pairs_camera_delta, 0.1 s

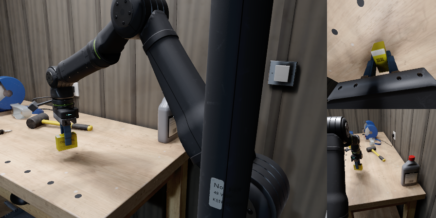R -343 110 829, -2 97 26, -61 -21 76, 29. Camera 394, 2 -97 -25

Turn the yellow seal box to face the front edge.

position x=-17 y=-2 z=+1 rotation rx=-0.3 ry=+14.0 rz=+3.7 grip=-28
